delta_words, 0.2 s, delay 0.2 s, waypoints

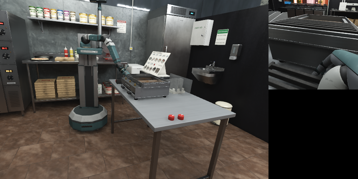R 2 371 1587, 59 79 19, 30 0 -95, 27, tips 14 18 124, 14 76 125, 7 44 63. Base. Camera 1205, 2 29 96, 100 -6 0

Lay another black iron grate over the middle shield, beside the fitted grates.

R left 37 up 77 away 24 tipaway 0 close 15t504530492i505469491m500500500 B500500500
